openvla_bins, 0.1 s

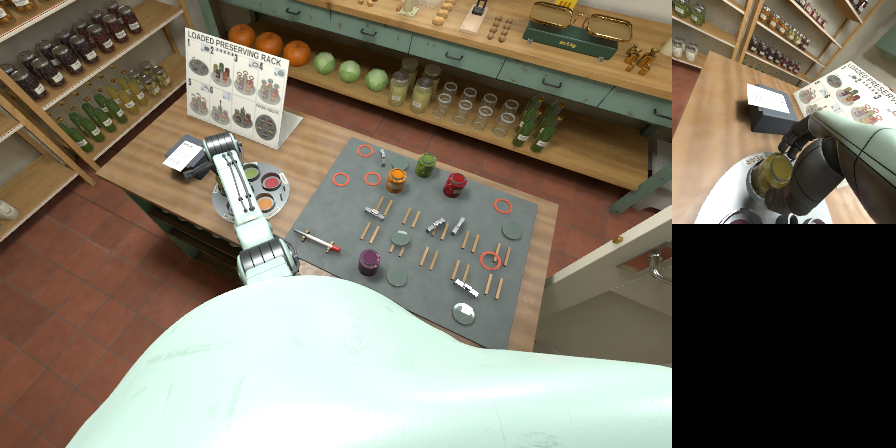R -357 -157 999, -4 49 87, -46 -78 42, 61, tips 20 16 149, 31 96 150, 8 96 150, -13 49 79. Head -17 60. Camera 869, 0 -50 -87

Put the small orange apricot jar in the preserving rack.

130 123 120 128 129 130 152 128 126 128 128 131 128 128 130 128 128 128 128 128 128
